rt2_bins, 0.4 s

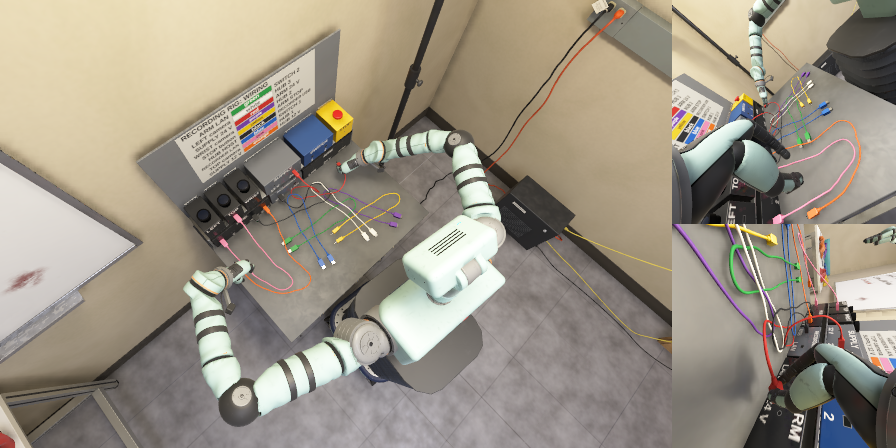R 611 -167 56, 58 -3 -82, 3 100 -1, 1, tips 14 30 104, 13 50 106, 6 38 52. L 412 369 236, 0 0 -100, -26 97 0, 13, tips 13 -22 104, 13 -57 105, 5 -37 62. Base. Camera 108 336 1304, 24 -25 -94, -61 -79 6

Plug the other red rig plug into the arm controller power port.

0 140 129 117 129 127 147 255 127 128 128 128 128 128 128 128 128 128 128 128 128 128 128 215 128 128 128 128 128 128 128 128 128 128 128 128
